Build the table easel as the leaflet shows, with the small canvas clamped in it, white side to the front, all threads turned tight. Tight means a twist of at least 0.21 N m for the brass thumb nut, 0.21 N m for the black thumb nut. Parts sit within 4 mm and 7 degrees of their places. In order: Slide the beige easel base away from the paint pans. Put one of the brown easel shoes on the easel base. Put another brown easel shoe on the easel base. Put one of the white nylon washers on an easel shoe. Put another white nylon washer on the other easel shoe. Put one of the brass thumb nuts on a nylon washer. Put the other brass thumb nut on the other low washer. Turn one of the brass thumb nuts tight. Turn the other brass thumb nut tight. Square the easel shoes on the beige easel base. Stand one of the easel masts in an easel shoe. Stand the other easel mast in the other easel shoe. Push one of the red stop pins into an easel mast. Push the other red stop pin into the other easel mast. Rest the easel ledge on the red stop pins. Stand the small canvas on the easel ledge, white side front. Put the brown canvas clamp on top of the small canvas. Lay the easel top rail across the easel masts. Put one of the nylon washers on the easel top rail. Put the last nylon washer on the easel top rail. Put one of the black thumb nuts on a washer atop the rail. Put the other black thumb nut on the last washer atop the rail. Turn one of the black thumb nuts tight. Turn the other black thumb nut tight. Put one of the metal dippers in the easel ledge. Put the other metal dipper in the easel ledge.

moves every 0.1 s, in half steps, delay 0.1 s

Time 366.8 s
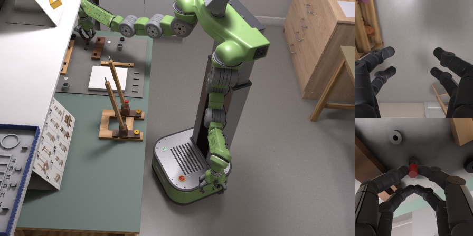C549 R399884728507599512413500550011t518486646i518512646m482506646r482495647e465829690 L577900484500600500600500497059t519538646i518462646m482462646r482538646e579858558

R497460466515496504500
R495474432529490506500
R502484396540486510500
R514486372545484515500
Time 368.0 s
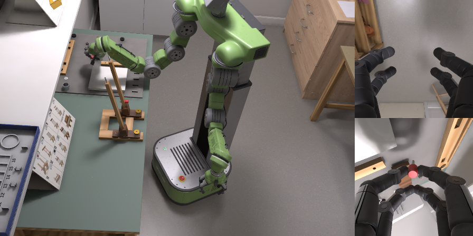C549 R416868669463574556411455500011t518486646i518512646m482506646r482495647e497866650 L577900484500600500600500497059t519538646i518462646m482462646r482538646e579858558

R572504390521464503500
R578508393522464501500
R587508399525462502500
R593504406527460504500
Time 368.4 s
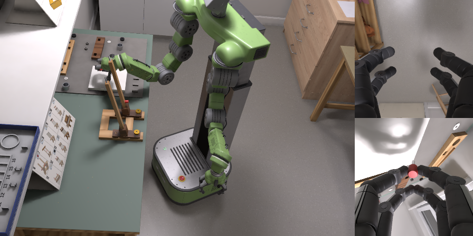C549 R431868645446564555416456469011t518486646i518512646m482506646r482495647e515872646 L577900484500600500600500497059t519538646i518462646m482462646r482538646e579858558

R597496410530456508500
R598488414530454511500
R596478416527450516500
R592468415523446519500
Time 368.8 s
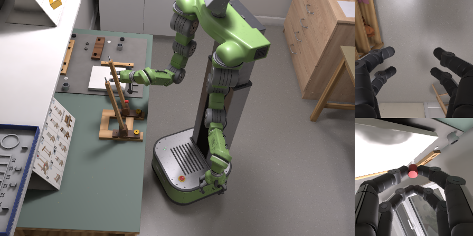C549 R451866626426549546434460436011t518486646i518512646m482506646r482495647e531875652 L577900484500600500600500497059t519538646i518462646m482462646r482538646e579858558

R585464412520446521500
R576466405514450522500
R562468395507458521500
R551468387505466519500
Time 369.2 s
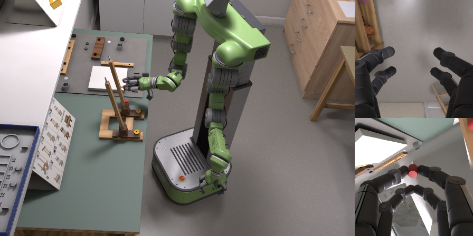C549 R468858606407532520468462413011t518486646i518512646m482506646r482495647e536876660 L577900484500600500600500497059t519538646i518462646m482462646r482538646e579858558

R531470378507474519500
R516472372511482519500
R510480371517486518500
R512488373525486516500t500506497m500482491r500518491
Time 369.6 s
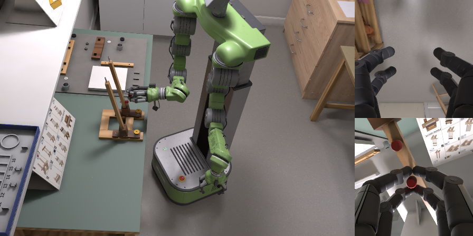C549 R473852580402518507487465407000t518492644i518504642m482506646r482495647e535875648 L577900484500600500600500497059t519538646i518462646m482462646r482538646e579858558

R521512377533484517500t500505498
R527536388539484516500t500499503i500503504m500498500r500501500
R529552416538486512500
R526552447531490507500t500500502m500498500
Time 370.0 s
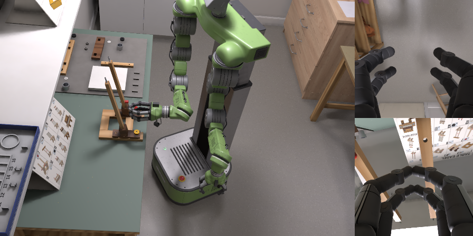C549 R478855556400506501498487401000t518491645i518506644m482506647r482494647e537872631 L577900484500600500600500497059t519538646i518462646m482462646r482538646e579858558

R516534475519492503500t500504500i500498501
R505512493t500503500i500499500m500498499
Rt500504498i500494497m500491496r500509496
Rt500508496i500487494m500484493r500516493
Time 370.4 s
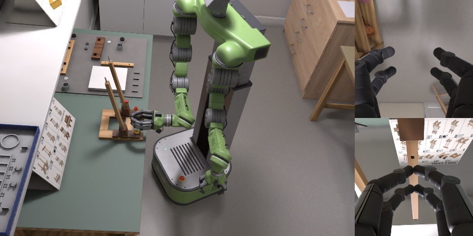C549 R480861550400504497503499400000t518493647i518507647m482507647r482493647e538871628 L577900484500600500600500497059t519538646i518462646m482462646r482538646e579858558

Rt500511494i500483491m500481490r500519490
R497498505511498494500t500506497i500489495m500487493r500513493
R493498509524496486500t500496499i500503499m500502497r500498497
R490496514539490478500t500486501i500515501m500514500r500486500
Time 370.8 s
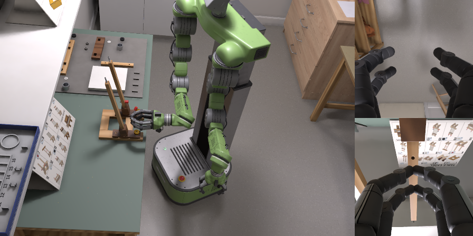C549 R480861551400507497504505400000t518493646i518505646m482505647r482494647e538871628 L577900484500600500600500497059t519538646i518462646m482462646r482538646e579858558

R490496516550482472500t500485500i500517501m500517500r500483500
R493494517556474471500t500489501m500514501r500486501
R495492519558470473500
R497490523559466477500
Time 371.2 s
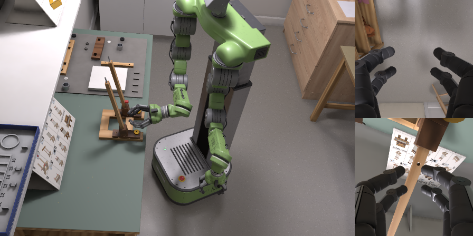C549 R478861553405529489522537410025t518479646i518520646m482520646r482479646e536871632 L577900484500600500600500497059t519538646i518462646m482462646r482538646e579858558

R502490526560462480500
R505490530558460483500i500499500m500499500r500501500
R509490531556458485500i500499500
R509490533555456489500
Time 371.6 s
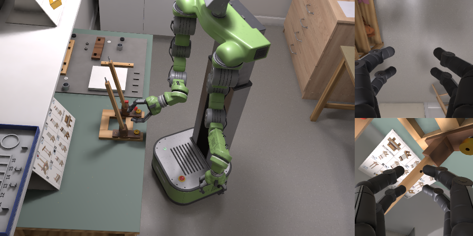C549 R479860558415548480550565442027t518478647i518521646m482522646r482478646e535871636 L577900484500600500600500497059t519538646i518462646m482462646r482538646e579858558

R511492533553454492500
R510494535551452492500
R509498533550448494500
R507500533548446498500
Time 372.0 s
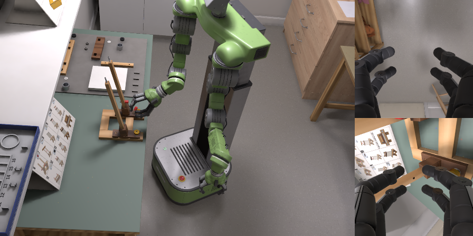C549 R481859565427562473566574490027t518478647i518521646m482521646r482479646e534869640 L577900484500600500600500497059t519538646i518462646m482462646r482538646e579858558

R507502533547446501500
R507502533545444501500
R505504534543442503500
R506508536541440504500
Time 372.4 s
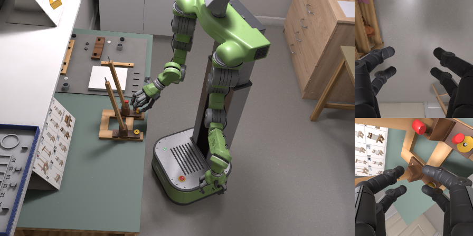C549 R483860571438572468560569541027t518478647i518521646m482521646r482479646e533866646 L577900484500600500600500497059t519538646i518462646m482462646r482538646e579858558

R506510538539440506500
R508512537537440506500
R508512537535440507500
R508514537536438509500
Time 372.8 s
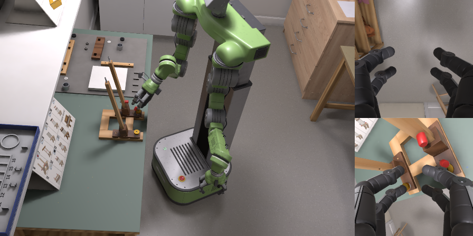C549 R484863578450579465530554579027t518478647i518521646m482521646r482479646e534864654 L577900484500600500600500497059t519538646i518462646m482462646r482538646e579858558

R508518537534436509500
R506520538534436509500
R506520538532438509500
R506520536530436509500
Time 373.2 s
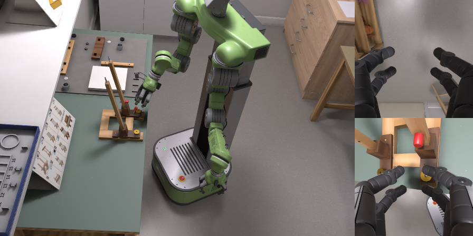C549 R486867586461585465487532594027t518478647i518521646m482521646r482479646e537861661 L577900484500600500600500497059t519538646i518462646m482462646r482538646e579858558

R507520533528436510500
R507516529522446509500
R506510523515456506500
R504504514509474503500
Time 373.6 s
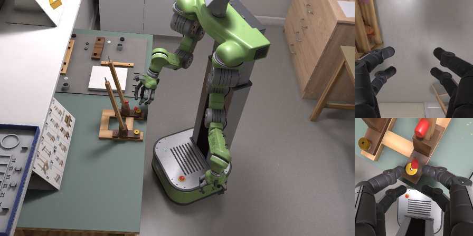C549 R488871592470589466447514584027t518478647i518521646m482521646r482479646e540858666 L577900484500600500600500497059t519538646i518462646m482462646r482538646e579858558

R503502506504490501500
hold
hold
hold
hold
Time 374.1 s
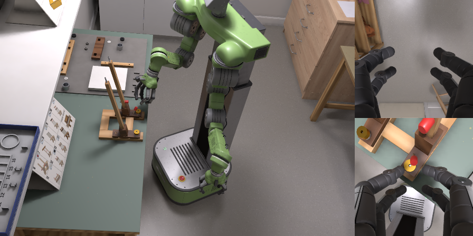C549 R488871593472590467440511579027t518478647i518521646m482521646r482479646e541857667 L577900484500600500600500497059t519538646i518462646m482462646r482538646e579858558

R498502502
R499502504
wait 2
R498502500
R493518493
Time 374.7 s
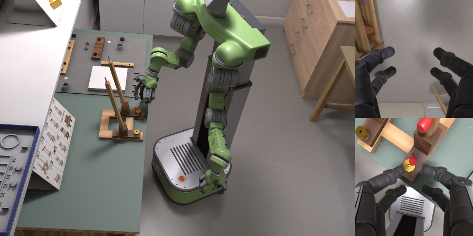C549 R488871593472590467440511580027t518478647i518521646m482521646r482479646e542858667 L577900484500600500600500497059t519538646i518462646m482462646r482538646e579858558

R490534487
R488540486498500502500
R490536487
R493528491
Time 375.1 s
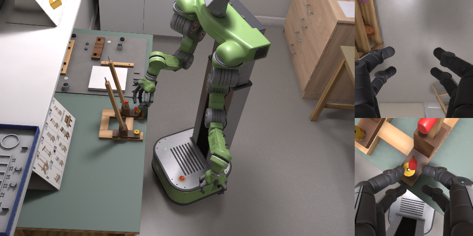C549 R486877591472590466440511580027t518478647i518521646m482521646r482479646e541860667 L577900484500600500600500497059t519538646i518462646m482462646r482538646e579858558

R495520493
R495512497
hold
hold
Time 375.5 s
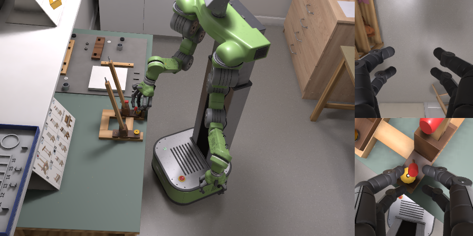C549 R484882589471590466440511580027t518478647i518521646m482521646r482479646e541862666 L577900484500600500600500497059t519538646i518462646m482462646r482538646e579858558

hold
Rt500505500i500495500m500496500r500504500
hold
Rt500505500r500504500
Rt500505500i500495500m500496500r500504500
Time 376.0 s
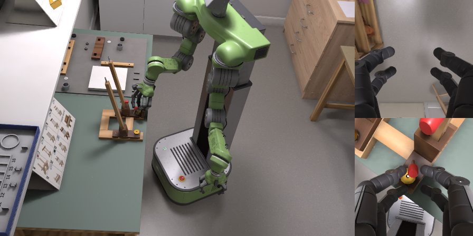C549 R484882589471590466440511580019t518482647i518517646m482518646r482482646e541862666 L577900484500600500600500497059t519538646i518462646m482462646r482538646e579858558

Rt500505500i500495500m500496500r500504500
Rt500505500r500504500
Rt501500500i500501500m500496500r500504500
Ri500500499m500496500r500504500
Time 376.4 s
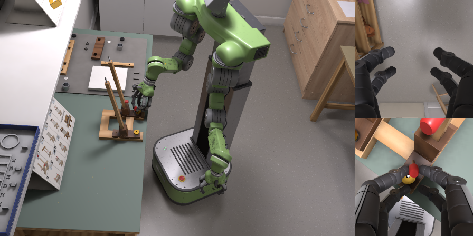C549 R484882589471589466440511579013t518486647i518515647m482514646r482486646e541862666 L577900484500600500600500497059t519538646i518462646m482462646r482538646e579858558

Rm500496500r500504500
Rm500496500r500505500
Rm500496500r500505500
Rm500496500r500505500
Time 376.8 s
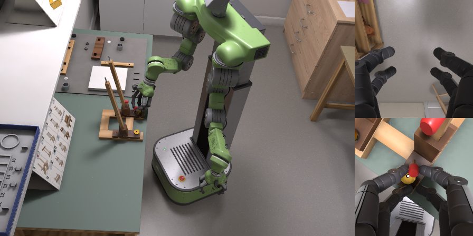C549 R484882589471590466440511579014t519485647i518515646m482510646r482491646e541862666 L577900484500600500600500497059t519538646i518462646m482462646r482538646e579858558

Ri500501500m500496500r500504500
Rt499502500i500499500m500499500r500501500
Rt499506498i500493498m500494497r500507497
Rt500511496i500485495m500487494r500514493
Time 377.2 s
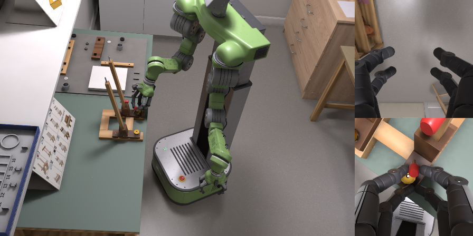C549 R484882589471590466440511579014t519486647i518516646m482508647r482493647e541862666 L577900484500600500600500497059t519538646i518462646m482462646r482538646e579858558

Rt500512495i500483493m500484492r500517491
hold
Rt500512495i500484493
hold
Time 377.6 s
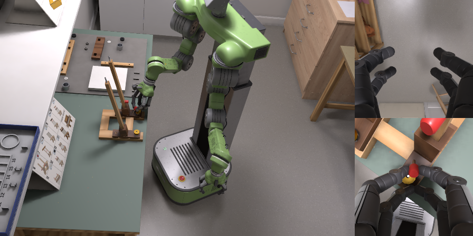C549 R484882589471590466440511579010t518487646i518514646m482506646r482495646e541862666 L577900484500600500600500497059t519538646i518462646m482462646r482538646e579858558

hold
R503488506
R505476507
R510462513
R512456514498504498500
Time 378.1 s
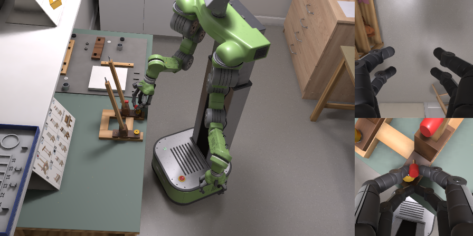C549 R485879590471589466440511579010t518487646i518514646m482506646r482495646e541861666 L577900484500600500600500497059t519538646i518462646m482462646r482538646e579858558

R509464507491522491500
R503478495483542484500
R500486488478554479500
R499488484474560478500
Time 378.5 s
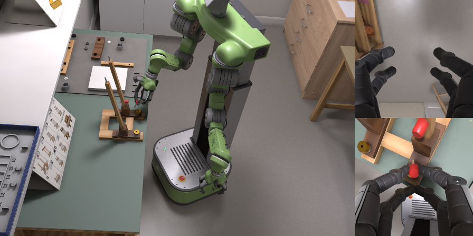C549 R487872590471589464459522588010t518487646i518514646m482506646r482495646e540860666 L577900484500600500600500497059t519538646i518462646m482462646r482538646e579858558

R499488480472562478500
R496488476472562478500
R496488472473564480500
R495488468473564482500
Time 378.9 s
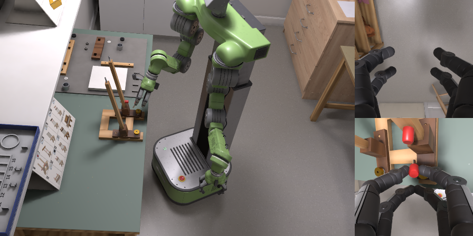C549 R486870585468586461506543590010t518487646i518514646m482506646r482495646e538863662 L577900484500600500600500497059t519538646i518462646m482462646r482538646e579858558

R496488462471564484500
R497486458472564486500
R497484456470564489500
R495482458468564491500
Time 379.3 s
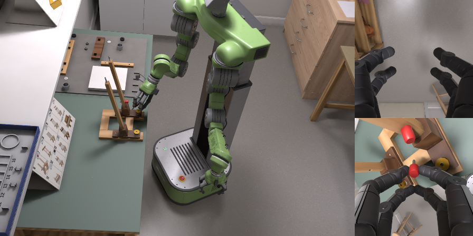C549 R485867577459582461549556567010t518487646i518514646m482506646r482495646e534866656 L577900484500600500600500497059t519538646i518462646m482462646r482538646e579858558

R496482460464564491500
R494480462463562494500
R493484469463562496500
R492486475463562496500
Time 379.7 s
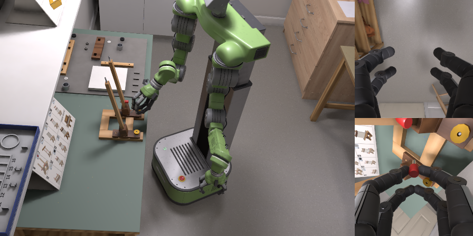C549 R483863568445575463573564522010t518487646i518514646m482506646r482495646e532867648 L577900484500600500600500497059t519538646i518462646m482462646r482538646e579858558

R491490479461560496500
R491492483459560498500
R492494485458558503500
R490494487456558505500
